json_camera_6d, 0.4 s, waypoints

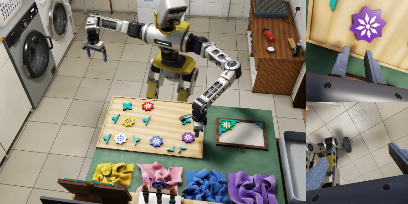R -353 -281 1973, 3 69 72, -90 -29 32, 110. L 234 164 1678, 3 70 72, 3 -72 69, 28. Base. Camera 1413, -3 -69 -72
{"right": {"position": [-0.353, -0.281, 1.973], "rotation": [-0.427, 0.663, -0.615, -0.904, -0.288, 0.317], "gripper": 0.110}, "left": {"position": [0.234, 0.164, 1.678], "rotation": [-0.999, 0.000, 0.043, 0.030, -0.719, 0.694], "gripper": 0.028}, "base": [0.000, 0.000, 0.000]}

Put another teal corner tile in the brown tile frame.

{"right": {"position": [-0.353, -0.281, 1.974], "rotation": [-0.427, 0.663, -0.615, -0.904, -0.288, 0.317], "gripper": 0.110}, "left": {"position": [0.233, 0.165, 1.678], "rotation": [-0.999, 0.000, 0.044, 0.031, -0.719, 0.694], "gripper": 0.028}, "base": [0.049, -0.003, -0.135]}
